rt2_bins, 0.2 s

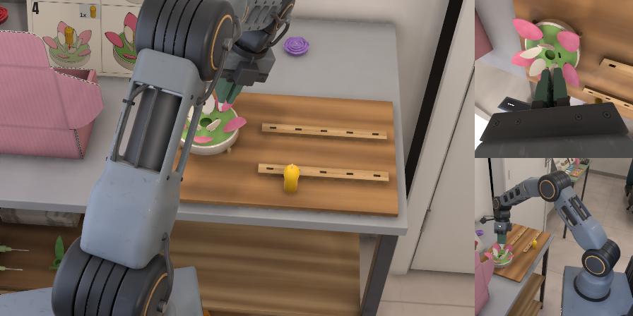R 506 -203 112, -3 36 -93, 6 -93 -36, 5. Camera -421 -69 1069, 63 -10 -77, -17 -99 0

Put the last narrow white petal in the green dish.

0 129 129 114 128 128 128 255
